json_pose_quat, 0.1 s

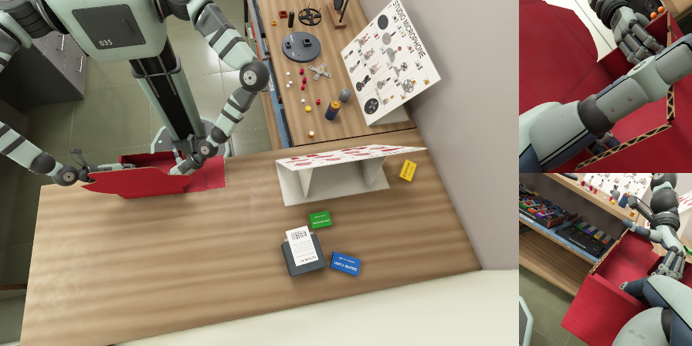R 364 -146 824, -36 12 -93, 11 99 9, 50, tips 13 8 105, 17 71 105, 3 70 106, -10 92 101. L 431 38 813, -2 -40 -91, -52 79 -34, 42, tips 101 3 35, 18 -52 105, 3 -50 104, -15 -55 101. Base. Camera 830 279 1754, -36 8 -93, 19 98 2
{"right": {"position": [0.364, -0.146, 0.824], "rotation": [0.185, -0.044, -0.980, -0.055], "gripper": 0.050, "thumb": [0.013, 0.008, 0.105], "index": [0.017, 0.071, 0.105], "middle": [0.003, 0.070, 0.106], "ring": [-0.010, 0.092, 0.101]}, "left": {"position": [0.431, 0.038, 0.813], "rotation": [0.064, 0.260, -0.943, 0.196], "gripper": 0.042, "thumb": [0.101, 0.003, 0.035], "index": [0.018, -0.052, 0.105], "middle": [0.003, -0.050, 0.104], "ring": [-0.015, -0.055, 0.101]}, "base": [0.000, 0.000, 0.000]}

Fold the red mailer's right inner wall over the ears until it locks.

{"right": {"position": [0.362, -0.147, 0.822], "rotation": [0.206, -0.044, -0.976, -0.045], "thumb": [0.013, 0.008, 0.104], "index": [0.018, 0.071, 0.105], "middle": [0.003, 0.071, 0.106], "ring": [-0.011, 0.089, 0.102]}, "left": {"position": [0.430, 0.039, 0.805], "rotation": [0.066, 0.261, -0.944, 0.193], "gripper": 0.043, "thumb": [0.100, 0.006, 0.039], "index": [0.017, -0.052, 0.105], "middle": [0.003, -0.051, 0.105]}}
